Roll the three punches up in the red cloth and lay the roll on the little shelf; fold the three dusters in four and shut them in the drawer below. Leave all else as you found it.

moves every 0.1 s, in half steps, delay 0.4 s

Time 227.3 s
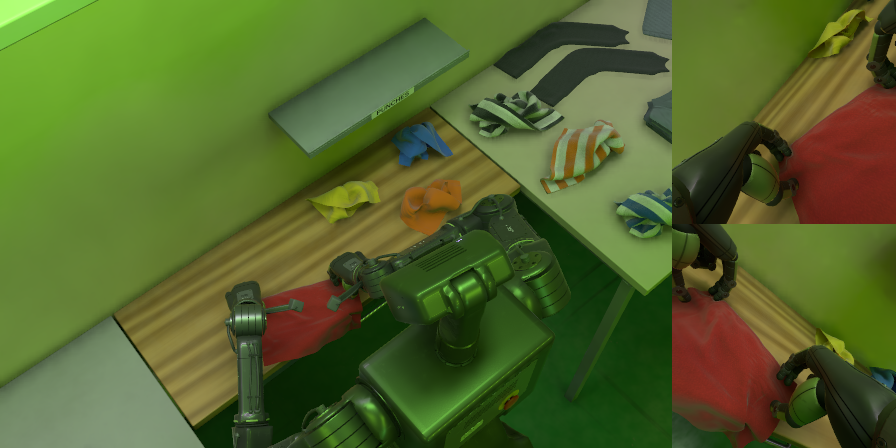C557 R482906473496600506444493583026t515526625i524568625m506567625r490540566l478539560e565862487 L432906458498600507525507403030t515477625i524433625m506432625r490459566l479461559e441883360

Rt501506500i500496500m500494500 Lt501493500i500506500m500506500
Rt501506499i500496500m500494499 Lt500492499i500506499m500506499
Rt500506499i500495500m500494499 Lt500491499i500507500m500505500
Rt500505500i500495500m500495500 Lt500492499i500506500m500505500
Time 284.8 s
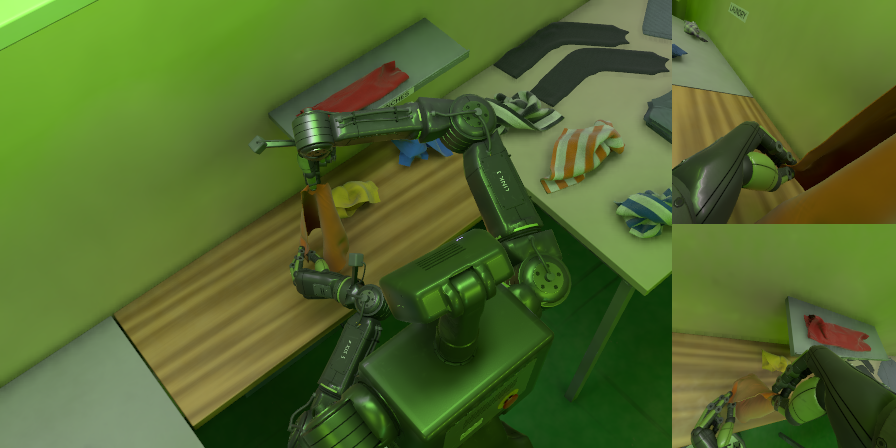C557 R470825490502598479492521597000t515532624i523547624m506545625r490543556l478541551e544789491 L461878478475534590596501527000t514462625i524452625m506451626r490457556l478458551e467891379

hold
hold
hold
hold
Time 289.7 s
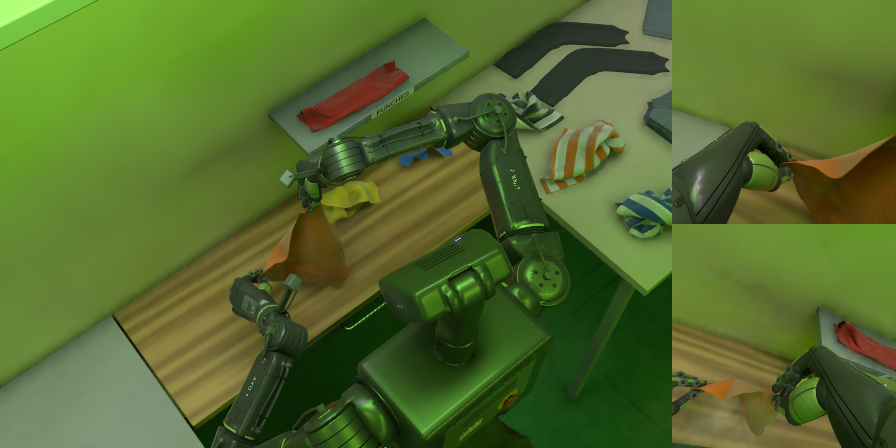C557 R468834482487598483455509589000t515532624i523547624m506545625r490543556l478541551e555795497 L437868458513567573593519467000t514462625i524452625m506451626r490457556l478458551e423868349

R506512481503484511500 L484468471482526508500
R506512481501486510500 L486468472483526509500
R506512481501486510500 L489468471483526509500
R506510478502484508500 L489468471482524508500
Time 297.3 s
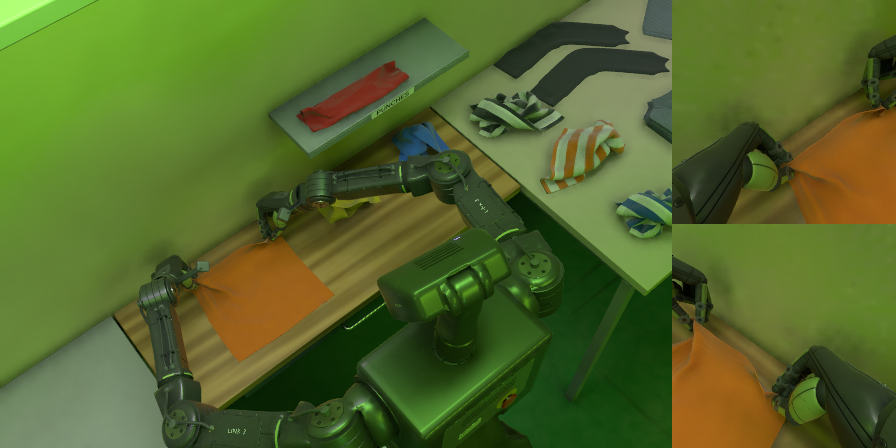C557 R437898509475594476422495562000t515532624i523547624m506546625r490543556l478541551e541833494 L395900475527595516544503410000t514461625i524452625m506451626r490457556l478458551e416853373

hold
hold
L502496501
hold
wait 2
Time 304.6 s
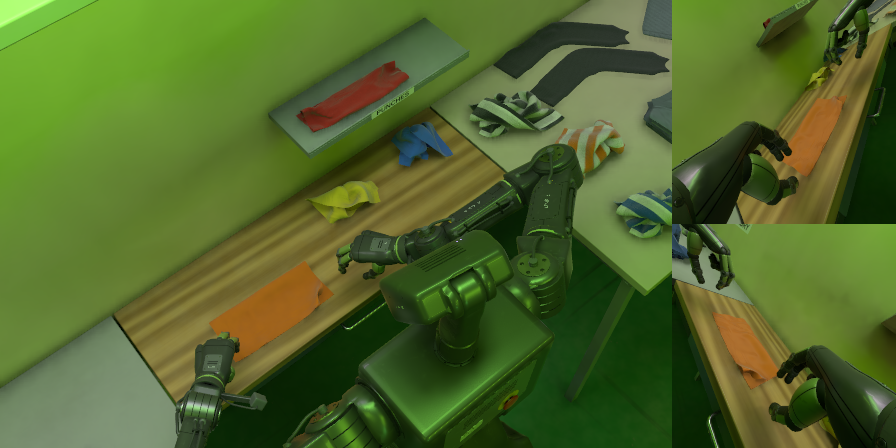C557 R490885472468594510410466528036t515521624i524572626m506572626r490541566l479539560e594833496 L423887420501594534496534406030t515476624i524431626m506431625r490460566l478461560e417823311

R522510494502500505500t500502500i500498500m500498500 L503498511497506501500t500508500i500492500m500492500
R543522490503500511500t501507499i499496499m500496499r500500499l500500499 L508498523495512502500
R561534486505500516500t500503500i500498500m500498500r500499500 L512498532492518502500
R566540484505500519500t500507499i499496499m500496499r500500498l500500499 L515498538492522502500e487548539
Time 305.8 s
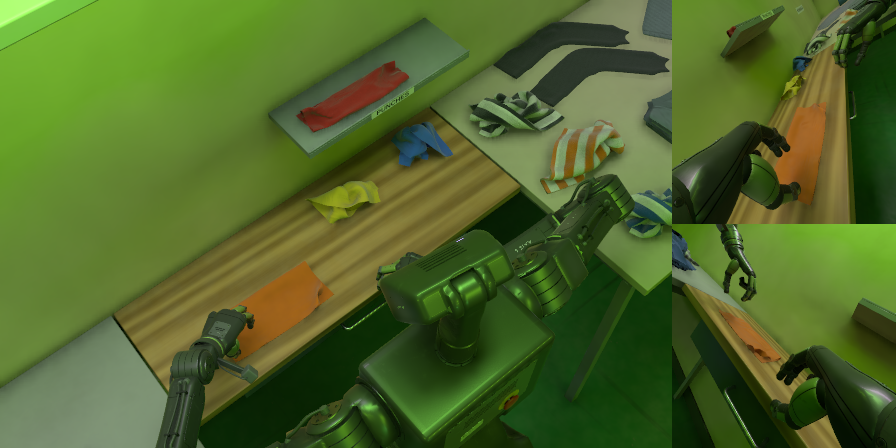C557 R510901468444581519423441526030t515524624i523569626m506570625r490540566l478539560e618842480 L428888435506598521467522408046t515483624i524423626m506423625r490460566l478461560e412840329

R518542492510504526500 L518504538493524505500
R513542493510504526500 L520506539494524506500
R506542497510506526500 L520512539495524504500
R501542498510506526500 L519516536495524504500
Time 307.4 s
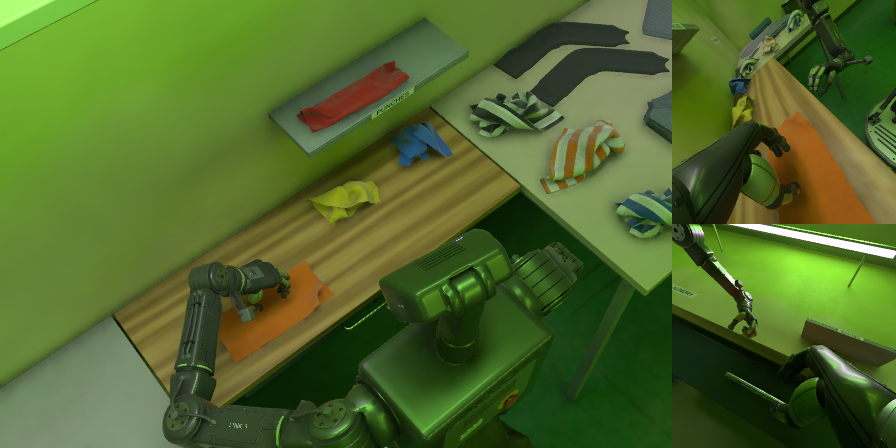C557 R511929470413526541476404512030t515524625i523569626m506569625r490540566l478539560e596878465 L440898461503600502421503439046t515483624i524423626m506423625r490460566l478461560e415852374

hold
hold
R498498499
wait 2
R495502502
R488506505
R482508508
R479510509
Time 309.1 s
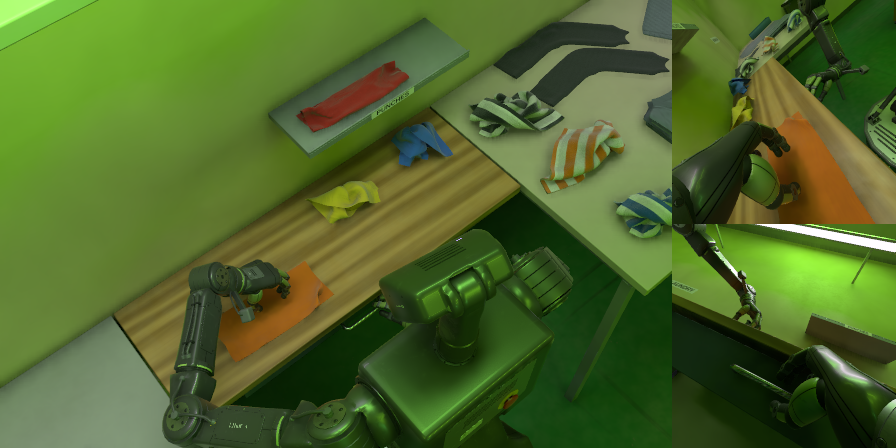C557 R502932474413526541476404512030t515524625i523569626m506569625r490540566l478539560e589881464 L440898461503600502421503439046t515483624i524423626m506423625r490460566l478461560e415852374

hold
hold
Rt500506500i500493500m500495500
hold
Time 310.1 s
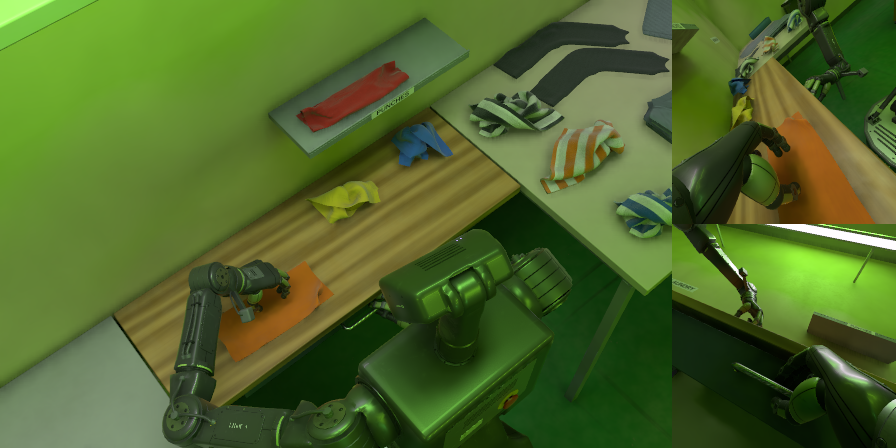C557 R501932475413527542476404512017t515530625i523561625m506564625r490540566l478539560e588882464 L440898461503600502421503439046t515483624i524423626m506423625r490460566l478461560e415852374

Rt500505500m500495500
Rt500502500m500495500
Rt500505498i500497499m500498499
Rt501513495i499492497m499496497r500500497l501500498
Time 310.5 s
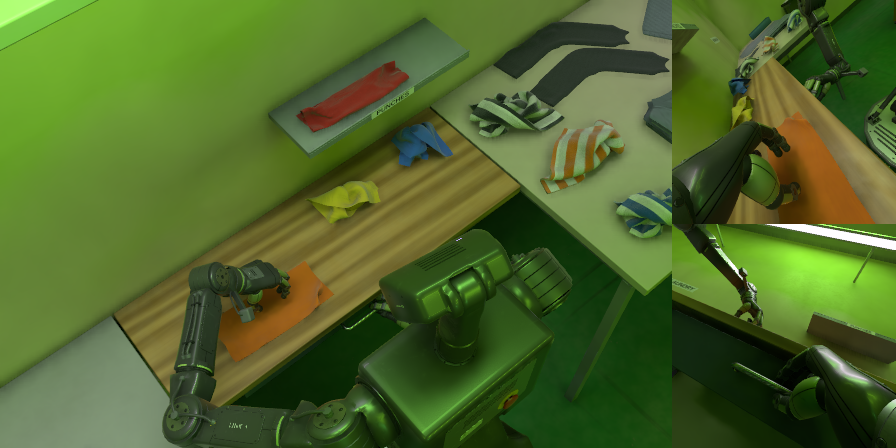C557 R501932475413527542476404512006t515536625i524558626m506557625r490540566l478539560e588882464 L440898461503600502421503439046t515483624i524423626m506423625r490460566l478461560e415852374

Rt501517494i498491497m499495497
Ri498491497r500500497l501500497
Rt502518493i498490496m500496498r500500497l501500497
Rt502520491i498488495m500496497r500500497
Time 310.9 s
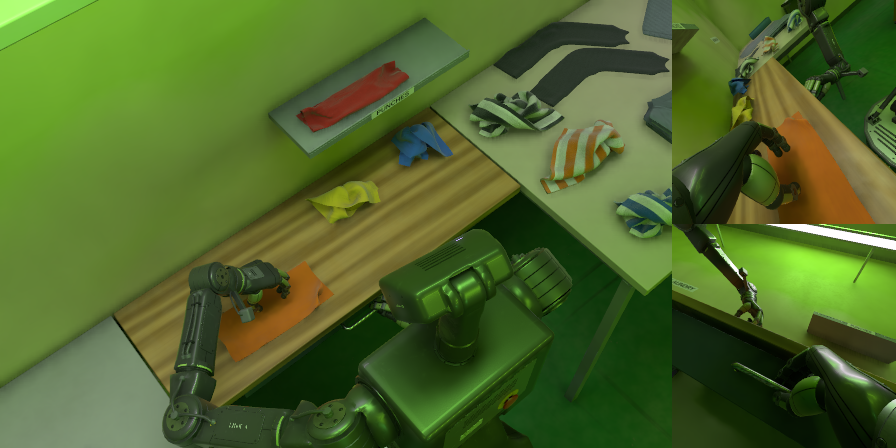C557 R501932475413527542476404512002t515538625i524558626m506552625r490540566l478539560e588882464 L440898461503600502421503439046t515483624i524423626m506423625r490460566l478461560e415852374

Rt503523490i498487495m500495497r500500497l500500498
Rt503525488i498486494m500494496r500500497l500500498
Ri497486494l500500498
Rt502525488m499494496r500501497l500501498
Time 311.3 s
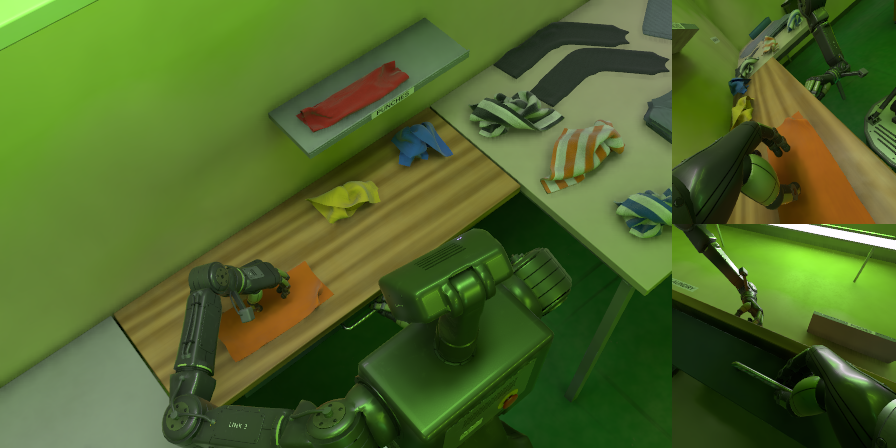C557 R501933475413527542476404512000t515540624i523556625m506549623r490540562l479539556e587882464 L440898461503600502421503439046t515483624i524423626m506423625r490460566l478461560e415852374

R502494497m498494497l500501498
hold
Rt502524489r500501499l500501499
hold
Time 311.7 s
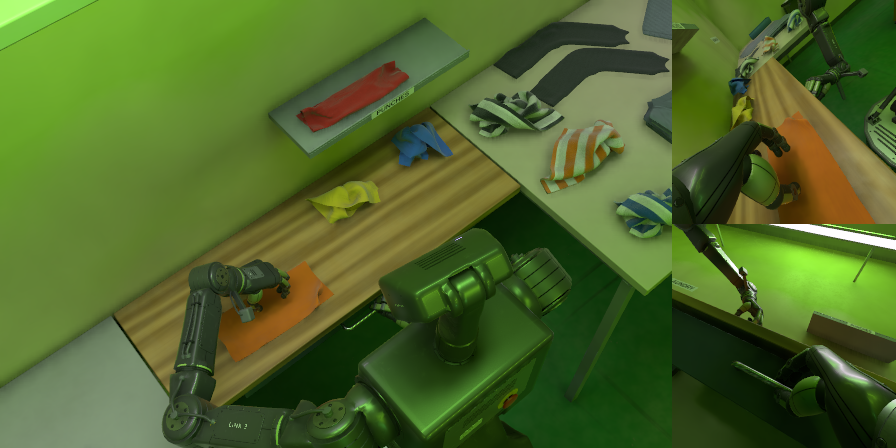C557 R501933475413527542476404512000t516541623i524556625m507548622r490540559l479539553e587882464 L440898461503600502421503439046t515483624i524423626m506423625r490460566l478461560e415852374

Rr500502499l500501499
R507492492l500501499
R513492485
R522492473
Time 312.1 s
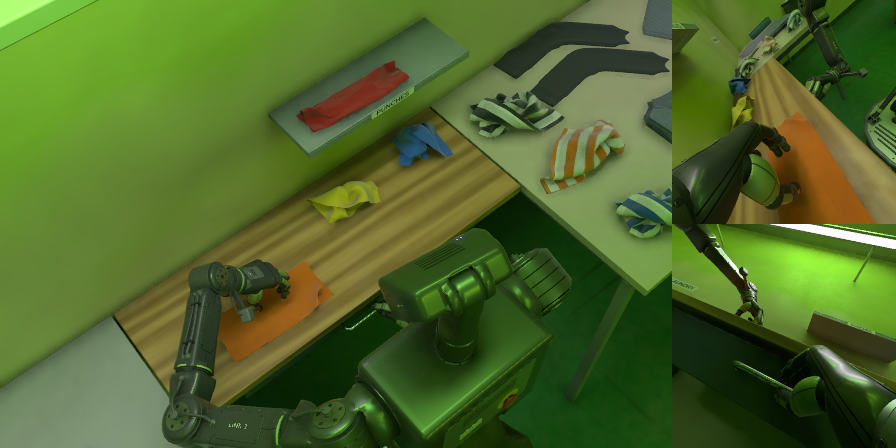C557 R501933475413527542476404512000t516542623i523556625m504546621r490541557l478541551e587882464 L440898461503600502421503439046t515483624i524423626m506423625r490460566l478461560e415852374

R530492464
R532492459
R533492457
R532492459t501524489 L501498498
R532492459
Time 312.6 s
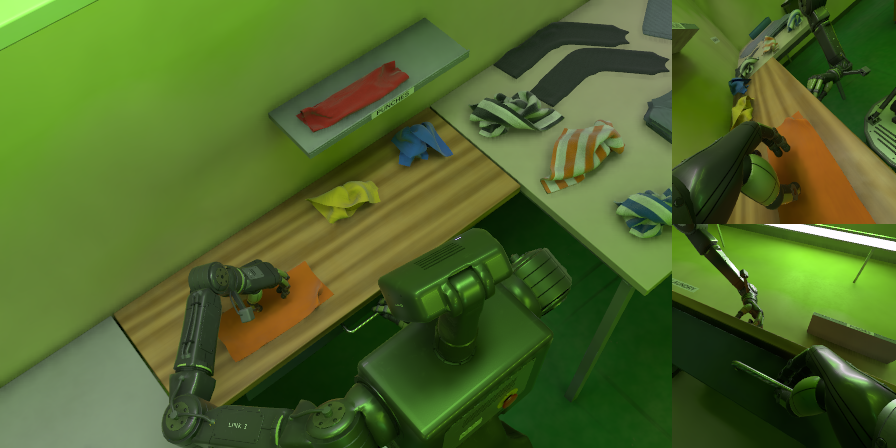C557 R503933472413527542476404512000t516542623i523556625m504546621r490543556l478542551e590882462 L440898461503600502421503439046t515483624i524423626m506423625r490460566l478461560e415852374

R532492459
R532492459
R534492460
R532492459e511500492
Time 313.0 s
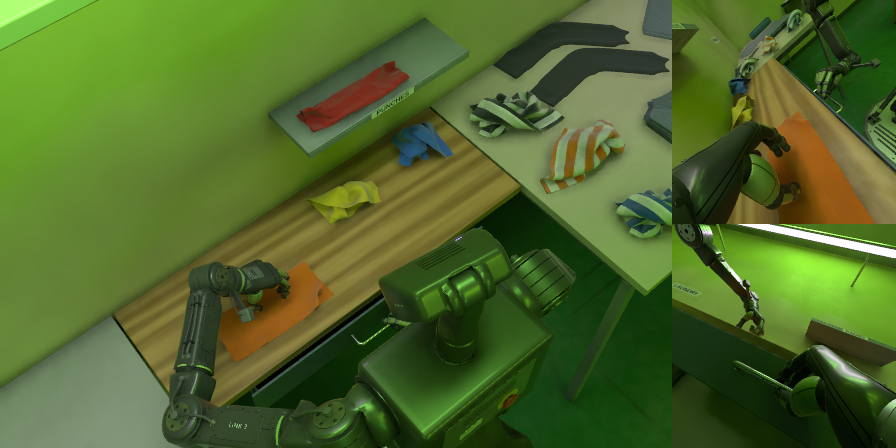C557 R510933463413527542476404512000t516541624i523555625m504546621r490543556l478542551e594882460 L440898461503600502421503439046t515483624i524423626m506423625r490460566l478461560e415852374

R532492459
R532492459
R534492460
R534492460
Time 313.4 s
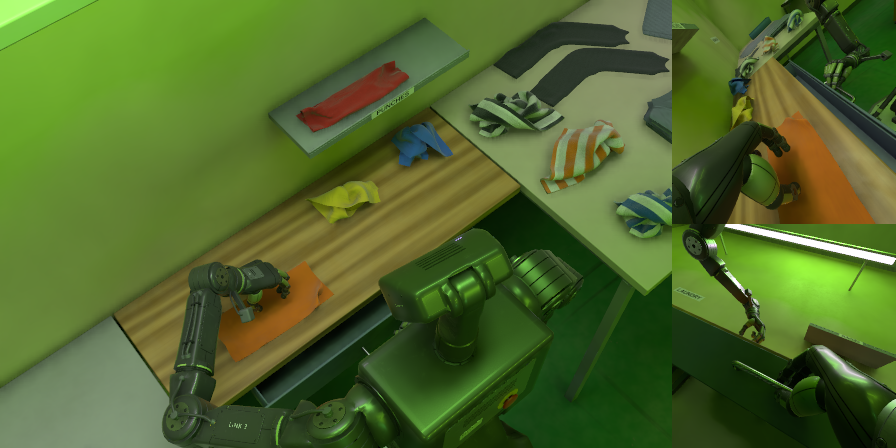C557 R516933455413527542476404512000t516541624i523555625m504546621r490543556l478542551e597883457 L440898461503600502421503439046t515483624i524423626m506423625r490460566l478461560e415852374

R534492460
R532492459i498488495
R532492460
R530494464
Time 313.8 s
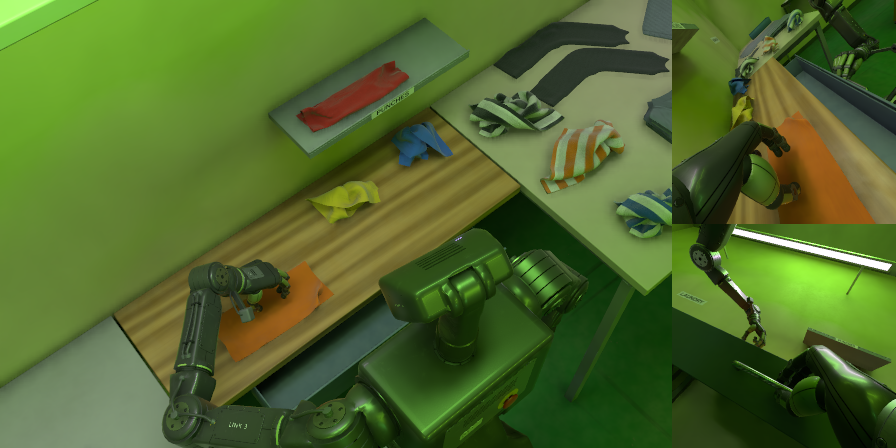C557 R522933447413527542476404512000t516541624i523555625m504546621r490543556l478542551e600883454 L440898461503600502421503439046t515483624i524423626m506423625r490460566l478461560e415852374

R526492471
R521492475
R514492483
hold
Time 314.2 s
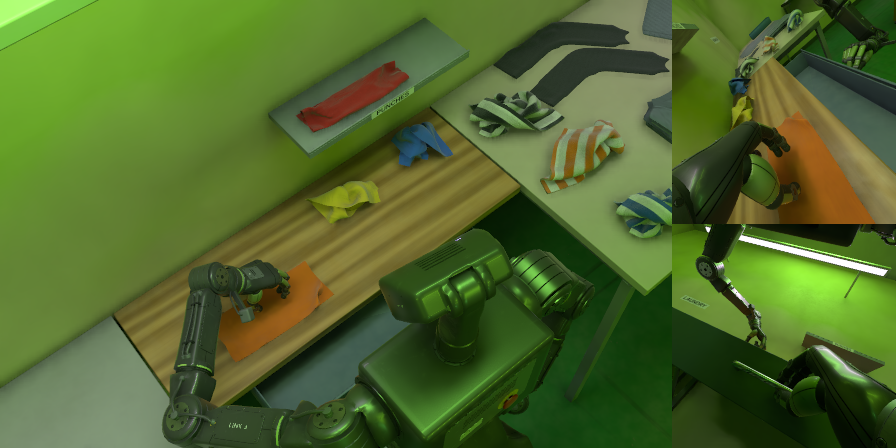C557 R528933440413527542476404512000t516541624i522555625m504546621r490543556l478542551e602884450 L440898461503600502421503439046t515483624i524423626m506423625r490460566l478461560e415852374

Rt500524489
hold
hold
R507492492i499489496
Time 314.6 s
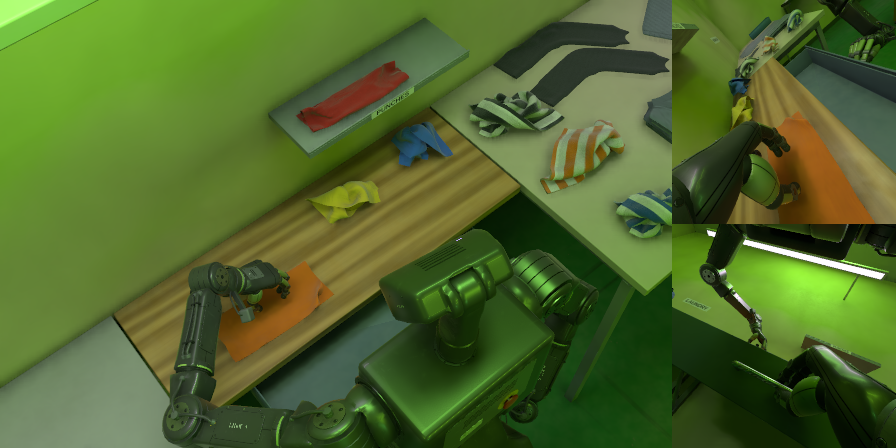C557 R531933436413527542476404512000t516541624i522555625m504546621r490543556l478542551e603884449 L440898461503600502421503439046t515483624i524423626m506423625r490460566l478461560e415852374

R512492486
R515492481t499524489
R514492483
R510492490
R506492494
hold
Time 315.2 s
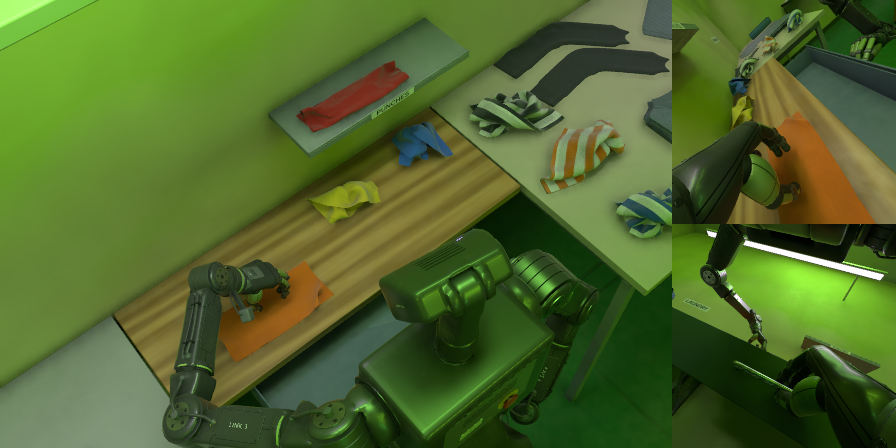C557 R532933434413527542476404512000t516541624i523555625m504546621r490543556l478542551e604884448 L440898461503600502421503439046t515483624i524423626m506423625r490460566l478461560e415852374

hold
Rt499519492i499492496m501497498
R503494499t500507498i500497499m500499500
Rt500499500i500501500m500501500
R502494497t500497500i500503500m499503500
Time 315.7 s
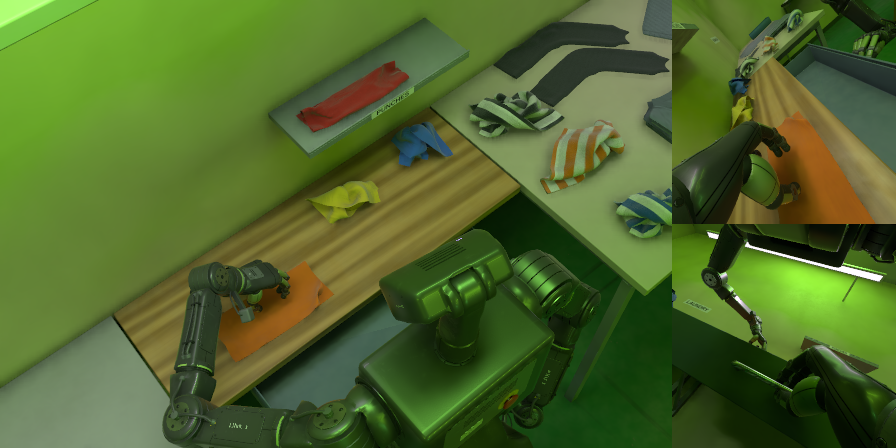C557 R533933433413527542476404512000t515541624i523555625m504546621r490543556l478542551e604884447 L440899461503600502421503439046t515483624i524423626m506423625r490460566l478461560e415852374

Rt499496499i500505500m499506500
Rt499485499i500516500m499517502r500500503l501498504
Rt499483499i500514500m501519503r500499504l500499503
Rt500488500i500509500m502517503r500498507l501498506
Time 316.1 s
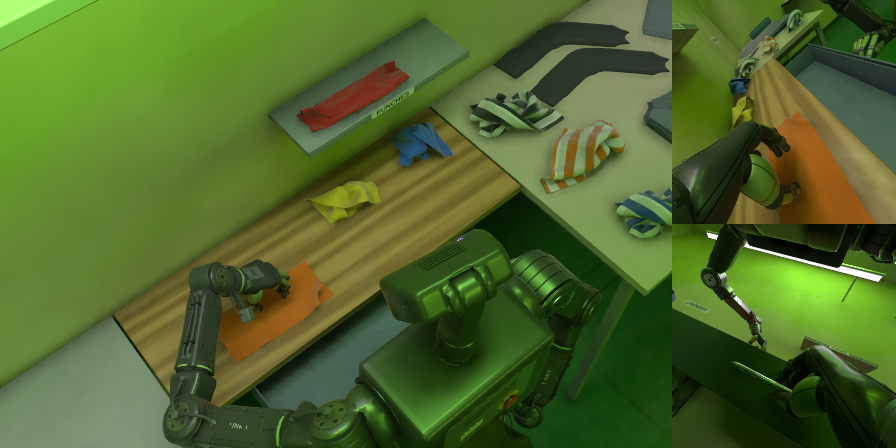C557 R534933433413526542476404512000t516537625i523556625m505547621r490543556l478542551e604884447 L440898461503600502421503439046t515483624i524423626m506423625r490460566l478461560e415852374

R503498499t500497500r500499504l500499503
R519494490m501504501r499501503l500500503
R540488481r500500502l500500502
R552476486498496495500r500500502
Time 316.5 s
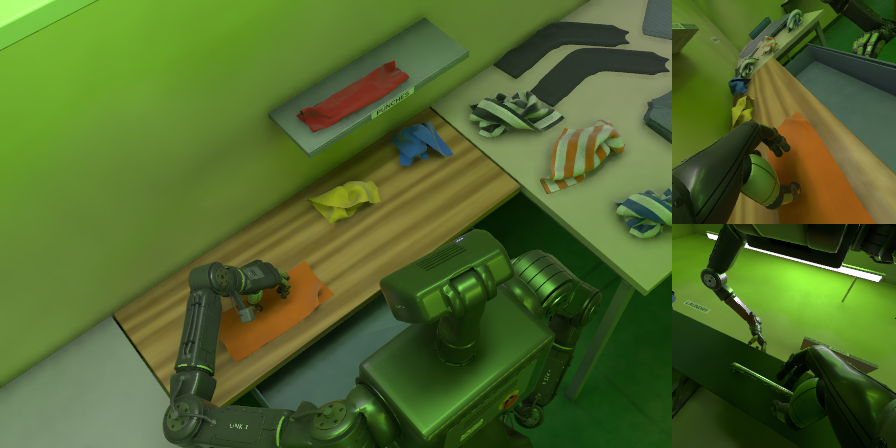C557 R534932432413527541476404512033t515521624i524571625m505567624r490541560l478540555e604884447 L440898461503600502421503439046t515483624i524423626m506423625r490460566l478461560e415852374

R552460497497492489500
R545438509494488483500r500499501l501500501
R538422519491484479500r500499501
R528418523490484476500r500499501
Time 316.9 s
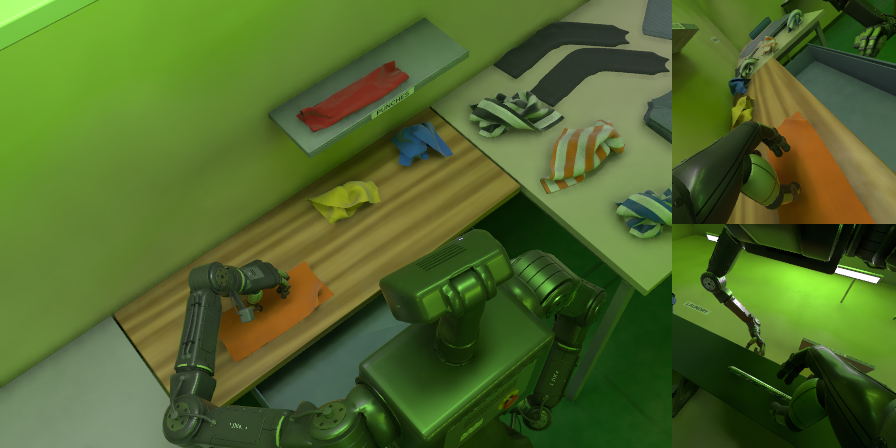C557 R541930430413528540474404512034t515522624i524571625m506571625r490541564l478539558e609881448 L440898461503600502421503439046t515483624i524423626m506423625r490460566l478461560e415852374

R522424522491484475500l500500501
R509428528492486473500
R496430539493486471500
R483434550493488471500
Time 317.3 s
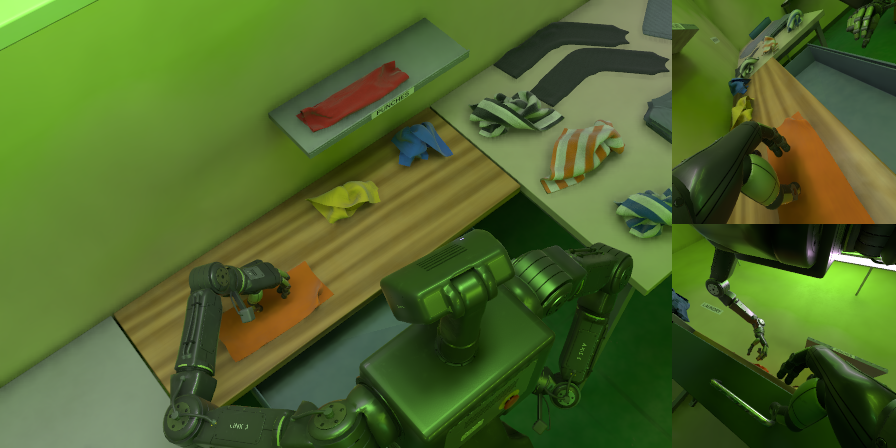C557 R549916433415544530458410514034t515522624i524571625m506571625r490540565l479539559e622862461 L440898461503600502421503439046t515483624i524423626m506423625r490460566l478461560e415852374

R474438559493488471500m500501500
R465444563493488471500
R461452565493488471500
R457462563495490472500
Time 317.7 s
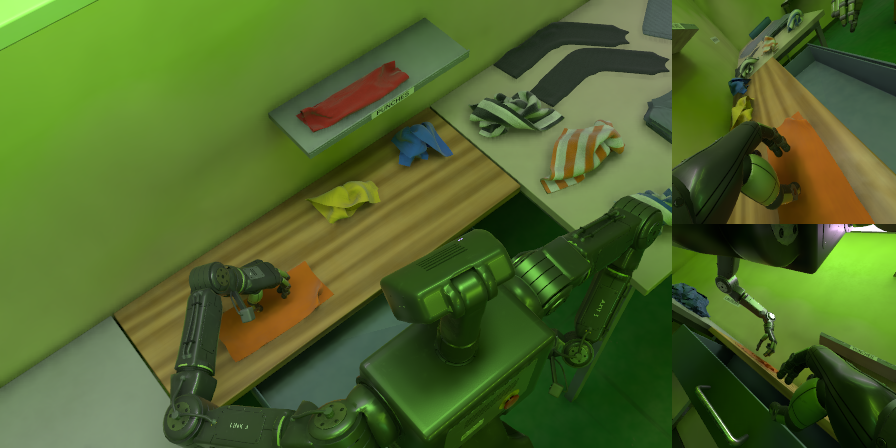C557 R549902441425564519438423514034t515522624i524571625m506571625r490540566l479539560e630836470 L441898461503600502421503439046t515483624i524423626m506423625r490460566l478461560e415852374

R454472561495492472500
R452478560496496475500
R452482560498498476500
R460488546499500481500
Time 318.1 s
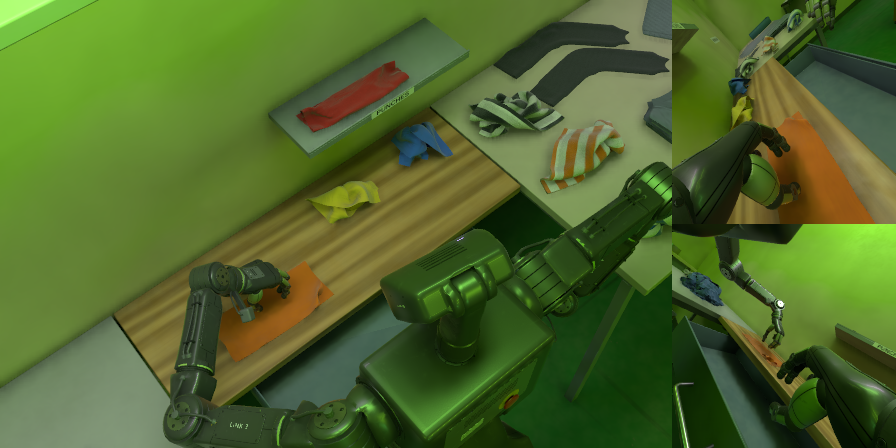C557 R542893454440579510422439511034t515522624i524571625m506572625r490540566l479539560e634813468 L440898461503600502421503439046t515483624i524423626m506423625r490460566l478461560e415852374

R472492530500500488500
R480494523500500491500
R483494522499500493500
R483496522499502493500
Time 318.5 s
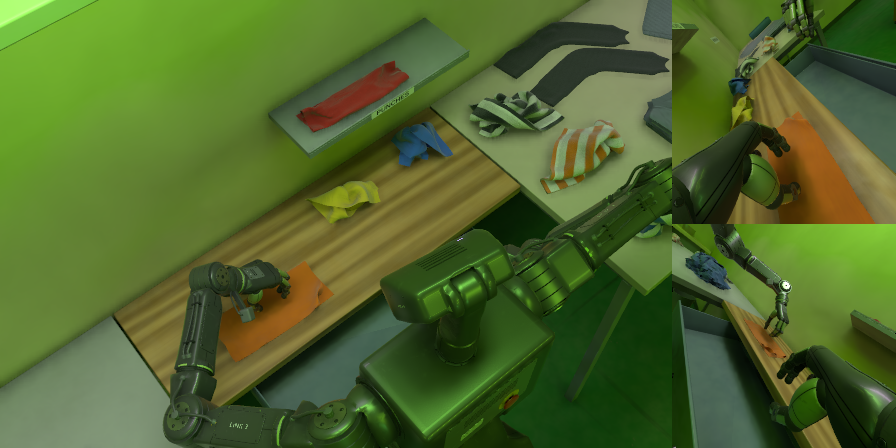C557 R533889466454589506412454511034t515522624i524571625m506572625r490540566l479539560e634811468 L440898461503600502421503439046t515483624i524423626m506423625r490460566l478461560e415852374

R481496521499502493500
R480496519499500493500
R483494518499500493500
R483496518499502493500
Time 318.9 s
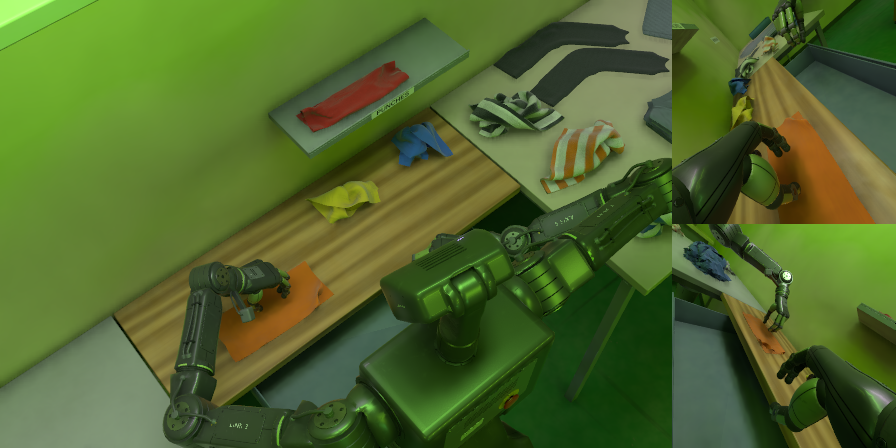C557 R529889472460591505409459511034t515522624i524571625m506572625r490540566l479539560e633814470 L440898461503600502421503439046t515483624i524423626m506423625r490460566l478461560e415852374

R482496520499502493500
R484496521499500493500
R484496521499500493500
R480496523500500491500
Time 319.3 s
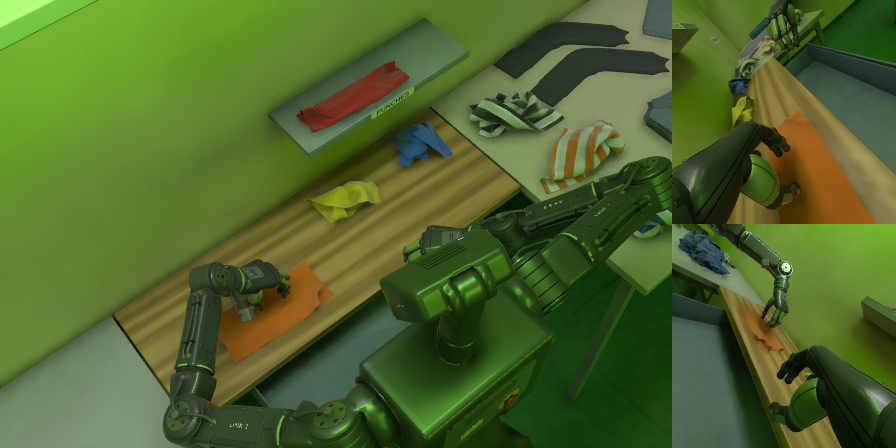C557 R525888476465593505407464512034t515522624i524571625m506572625r490540566l479539560e631816473 L440898461503600502421503439046t515483624i524423626m506423625r490460566l478461560e415852374

R469496535500500488500e480576507
R458496545499498486500e467592514
R461496540496498486500
R471494532499500490500
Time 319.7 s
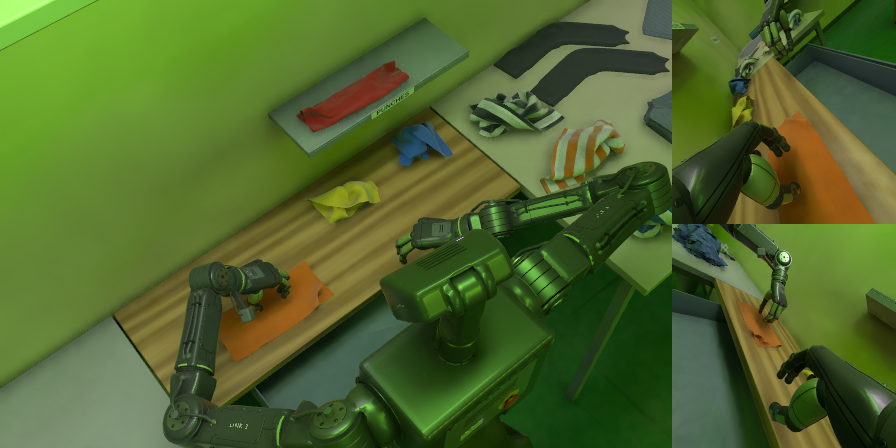C557 R521888481470595504406470513034t515522624i524571625m506572625r490540566l479539560e629824474 L440898461503600502421503439046t515483624i524423626m506423625r490460566l478461560e415852374

R486498513501500494500
hold
R501496498
hold
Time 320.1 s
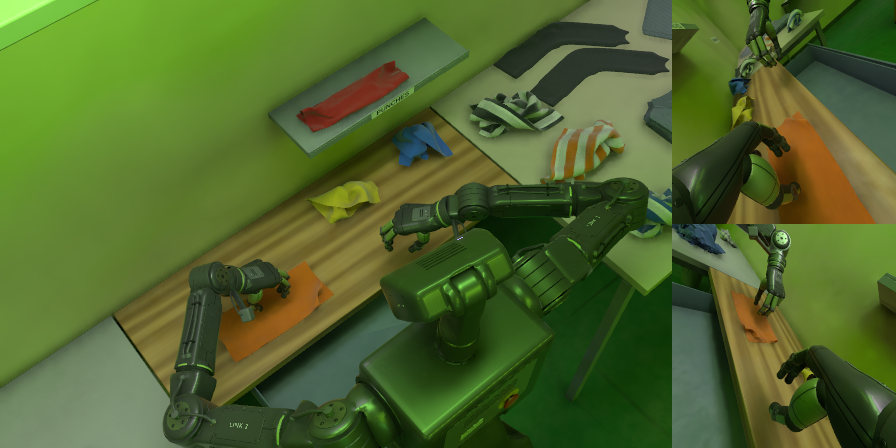C557 R514887490479598502403479513034t515522624i524571625m506572625r490540566l479539560e622839477 L440898462503600502421503439046t515483624i524423626m506423625r490460566l478461560e415852374

hold
L499506497
L499514497
L499520497
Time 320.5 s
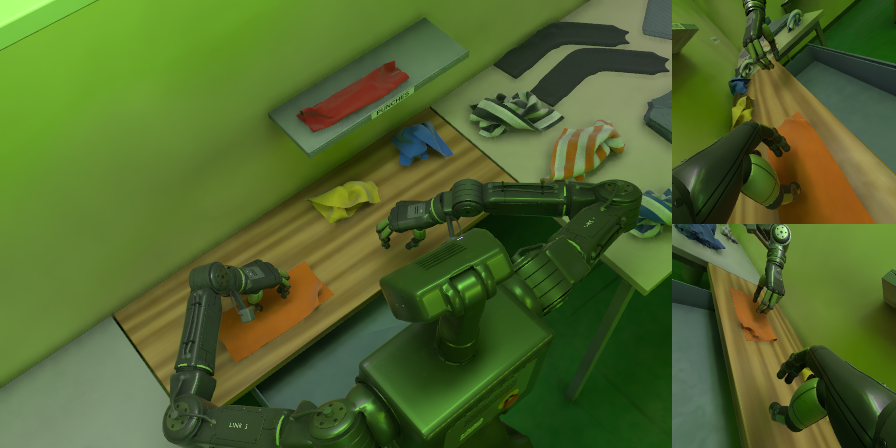C557 R513887491480598503403480512034t515522624i524571625m506572625r490540566l479539560e621840478 L440898461503600502421503439046t515483624i524423626m506423625r490460566l478461560e415852374

L500524496
L502522497
L501520498
L501516498
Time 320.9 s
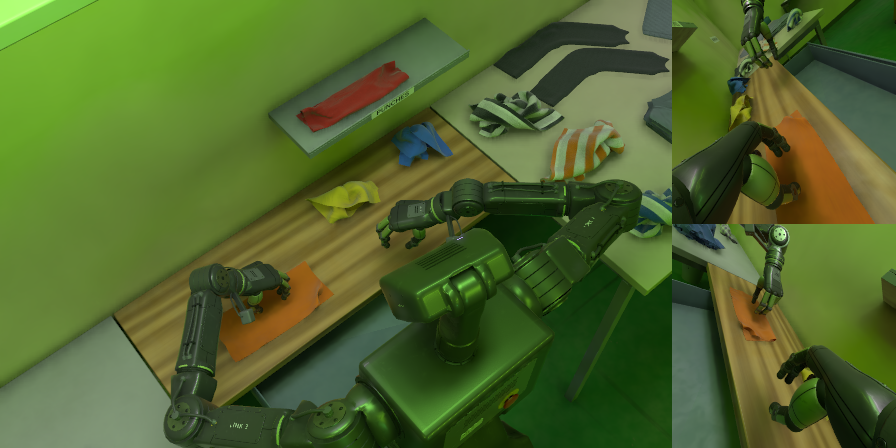C557 R513887491480598503403480512034t515522624i524571625m506572625r490540566l479539560e621840478 L440901461503600502421503439046t515483624i524423626m506423625r490460566l478461560e416853374

L499512497
hold
hold
L499502497t500495500i500506500m500505500
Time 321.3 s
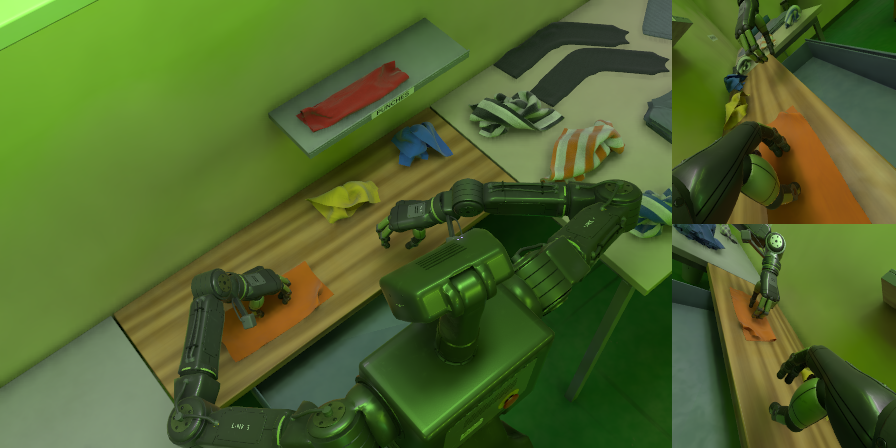C557 R513887491480598503403480512034t515522624i524571625m506572625r490540566l479539560e621840478 L440906461503600502421503439046t515483624i524423626m506423625r490460566l478461560e417855374

R499498497
Lt500495500i500506500m500505500
Lt500495500i500506500m500505500
L502502497i500506500m500505500
Lt500495500i500506500m500505500
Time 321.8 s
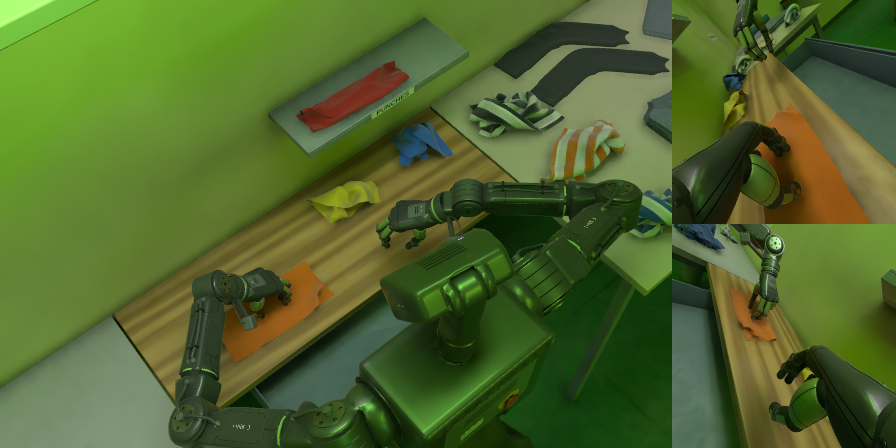C557 R513887491480598503403480512034t515522624i524571625m506572625r490540566l479539560e621840478 L440907461503600502421503439042t515482624i524426626m506425625r490460566l478461560e417855374

Lt500495500i500506500m500505500
Lt500494500i500506500m500505500
Lt500494500i500506500m500505500
Lt500494500i500506500m500505500
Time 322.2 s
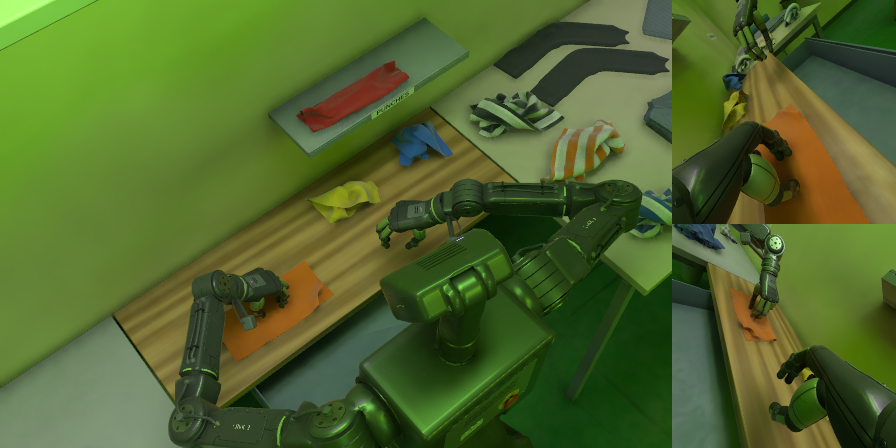C557 R513887491480598503403480512034t515522624i524571625m506572625r490540566l479539560e621840478 L440907461502600502421503439031t515479625i524434626m506432625r490460566l478461560e417855374

Lt500494500i500506500m500505500
Lt500493500i500507500m500506500
Lt500493500i500507500m500506500
Lt500493499i499507498m500506499
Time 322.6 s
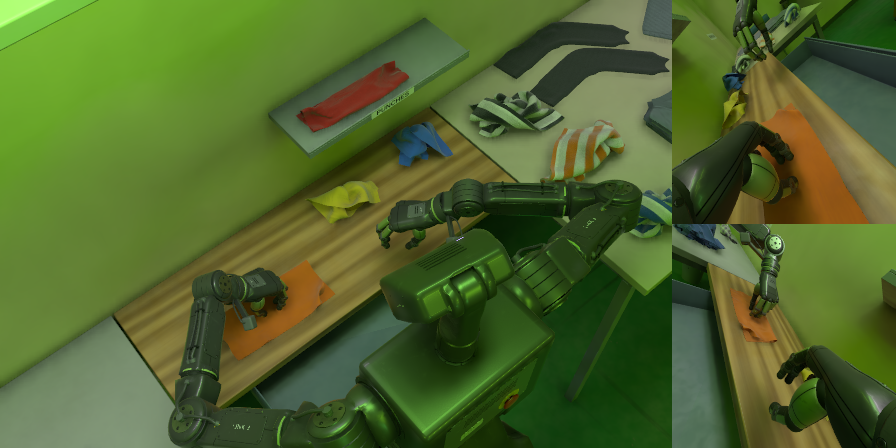C557 R513887491480598503403480512034t515522624i524571625m506572625r490540566l479539560e621840478 L440907461502600502421503439019t515474625i524441626m506438626r490460566l478461560e417855374

Lt500492499i499506498m500506499
Lt501493499m500505500
L501502498m500504501
Lt501494500m500504500
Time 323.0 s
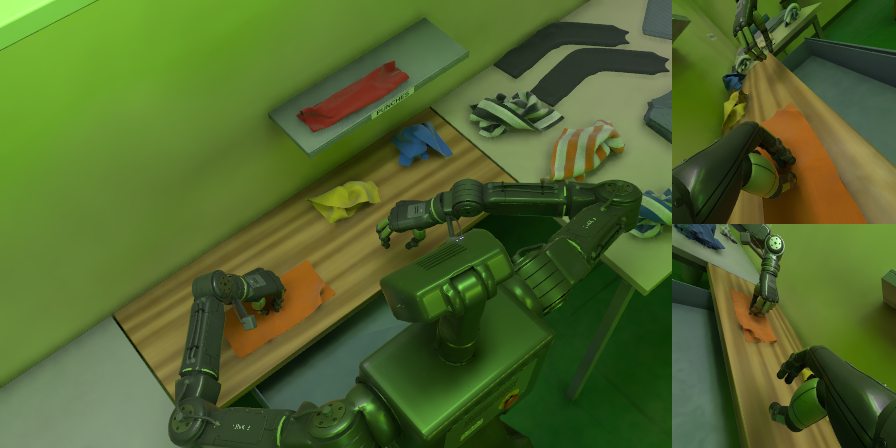C557 R513887491480598503403480512034t515522624i524571625m506572625r490540566l479539560e621840478 L440907461502600502421503439005t514467625i524449626m506445626r490460566l478461560e417855374

Lt501494500
Lt501492499
Lt501491499
L501498498t501492498i500501500m500502499
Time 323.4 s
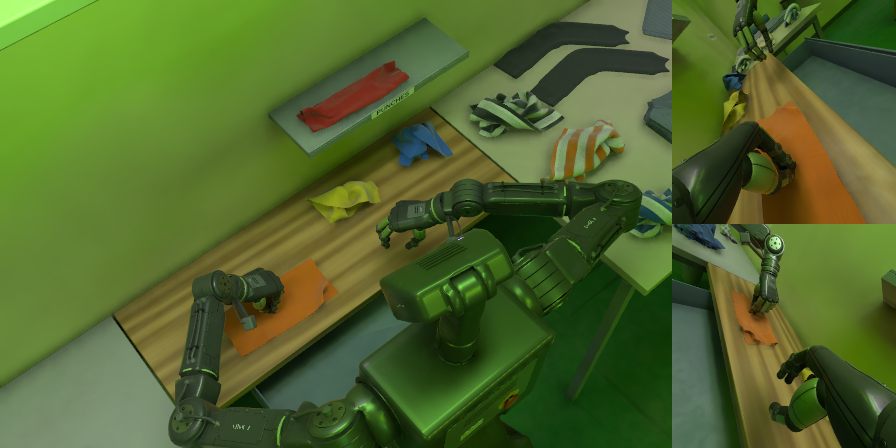C557 R513887491480598503403480512034t515522624i524571625m506572625r490540566l479539560e621840478 L440907461503600502421503439000t514463625i523454624m506451626r490460566l478461560e417855374

L502488497t501487495i499504498m499505497r500500498l501499498
L508484502t502481492i497507497m499509495r500500497
L515486513t502479492i496509497m499510495r500500497l501500497e498492515
L519492515r500500497l501500497
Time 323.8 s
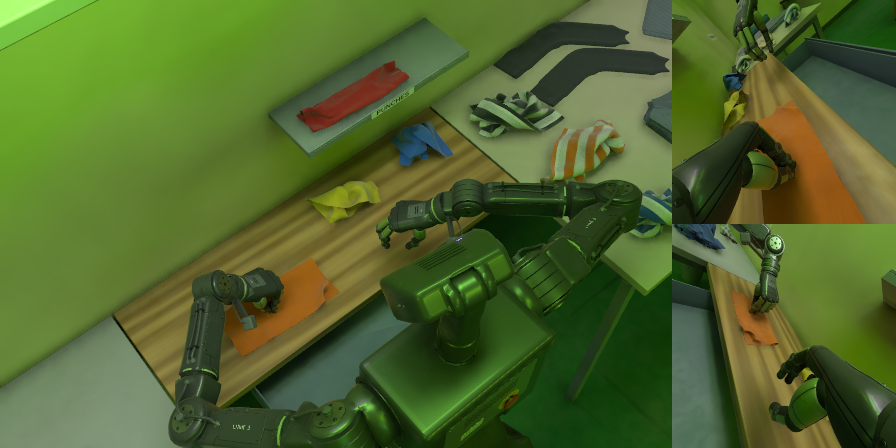C557 R513887491480598503403480512034t515522624i524571625m506572625r490540566l479539560e621840478 L440906461503600502421503439000t515461626i524453625m506452626r490460566l478461560e417855374

Lt501481492r500500497
Lt500498500i501497501m498497500r500500497l500500498
Lt500498499r500499500l500499500
Lr500499502l500500502
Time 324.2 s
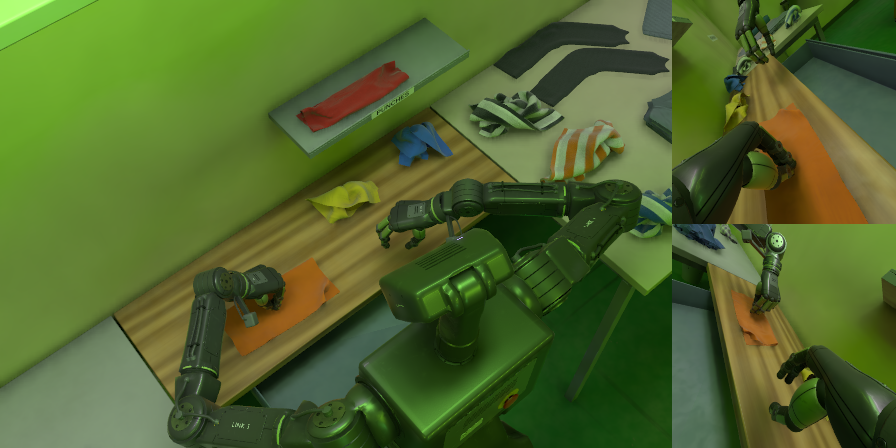C557 R513887491480598503403480512034t515522624i524571625m506572625r490540566l479539560e621841478 L443904463503600502421503439000t516459625i523452625m508453626r490460563l479461557e417854376

Lt500496498i500500499m500500499r500500504l500500503
Lt500495499r500500503
Lr500500501
hold
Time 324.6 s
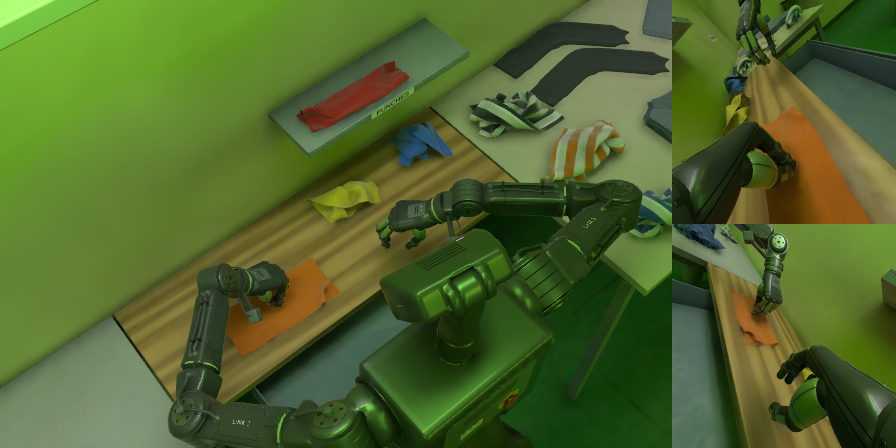C557 R513887491480598503403480512034t515522624i524571625m506572625r490540566l479539560e621840478 L443904464503600502421503439000t515459625i524451625m506450626r490460561l479460555e417854376

Lt501496499
L499498497i500498500
Lr500500501l500500501
hold
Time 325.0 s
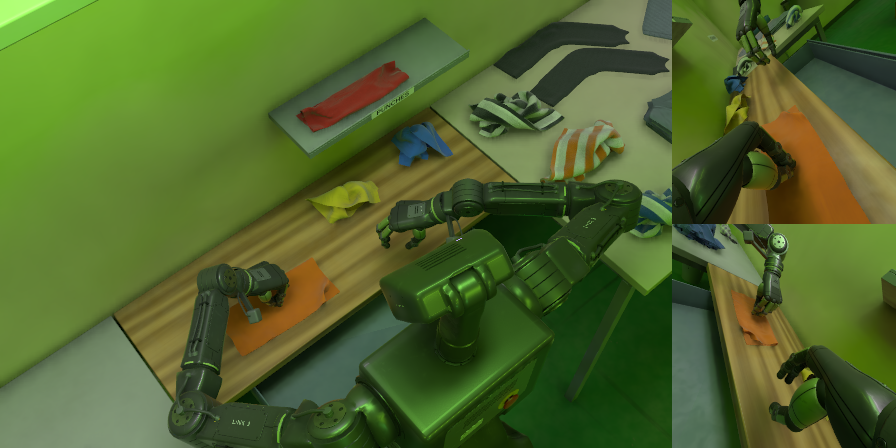C557 R513887491480598503403480512034t515522624i524571625m506572625r490540566l479539560e621840478 L443904463503600502421503439000t514459625i523452625m506450625r490460564l479460558e417854376

Lt500502500i502492502m500494501
L499498497499500502500t500520502i503476504m501480503r500500501
L501498498498500503500t500537500i504461501m502462501l500501501
Lt501531499i502463499m500471499r500500501
Lt501521497i498478496m499481497
L499498497i497490497m499491498
Li498497499
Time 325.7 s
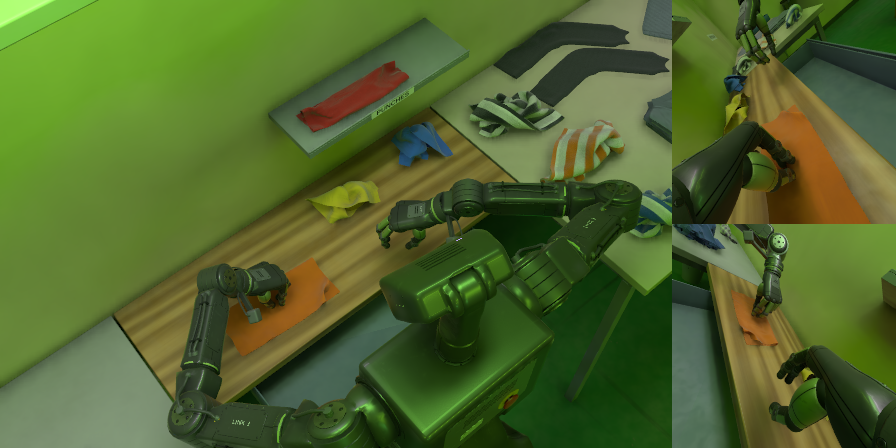C557 R513887491480598503403480512034t515522624i524571625m506572625r490540566l479539560e621840478 L443904463502600501421502439033t514477627i526431629m507429628r490460566l478461559e417854377

L499502497
L499506497
L502512497
L502514497
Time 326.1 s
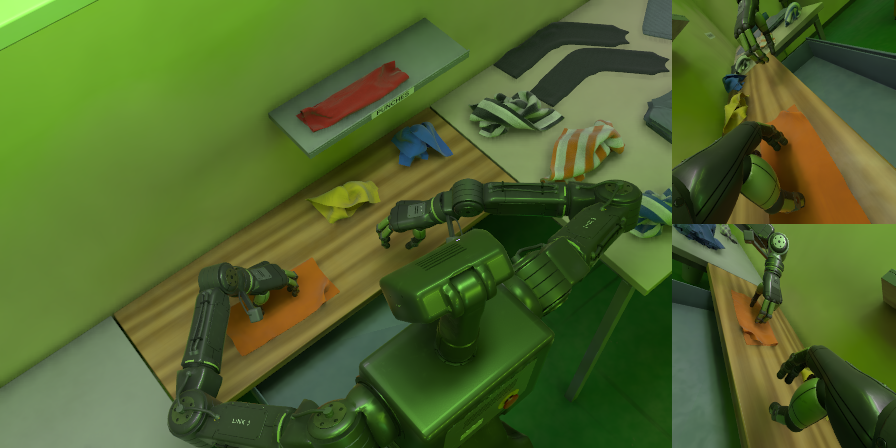C557 R513887491480598503403480512034t515522624i524571625m506572625r490540566l479539560e621840478 L443904463501600501421501439074t515498624i524408625m507409625r490460566l478461560e417854377

L501510498
hold
L499502497
hold
